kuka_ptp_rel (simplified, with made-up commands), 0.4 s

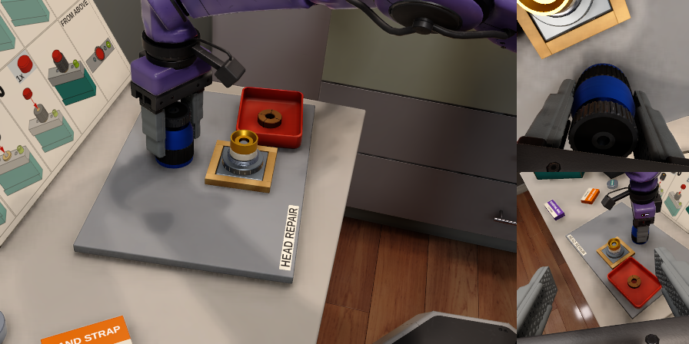R joints 142 74 68 143 98 43 1, 381 -63 310, 43 76 -50, 87 -48 2, 94. L joints 114 13 42 69 -28 -77 24, 606 128 51, 0 0 -100, 55 83 0, 52. Torso joints 728. Base. Camera 415 803 570, 8 -77 -64, -99 -16 6

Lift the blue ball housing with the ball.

L: PTP_REL {A1 0.26, A2 -0.06, A3 -0.03, A4 -0.14, A5 0.40, A6 -0.36, A7 0.20}
L: GRIP(41.4)
